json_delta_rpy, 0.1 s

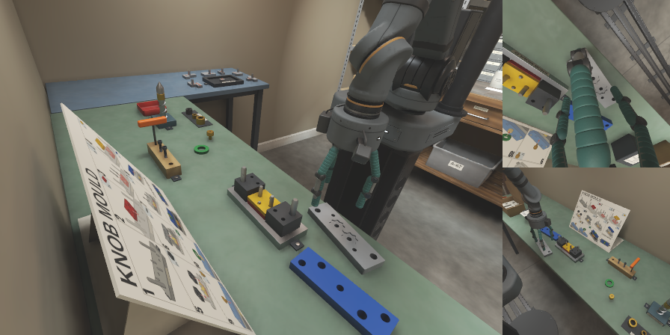R 390 160 905, -1 -1 -100, -100 7 1, 100. Base. Camera 833 408 1266, -52 -66 -55, -81 58 7

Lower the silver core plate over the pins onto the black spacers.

{"arm": {"position": {"x": -0.9, "y": 14.6, "z": -8.5}, "rotation": {"roll": 0.0, "pitch": 0.0, "yaw": -1.6}}}
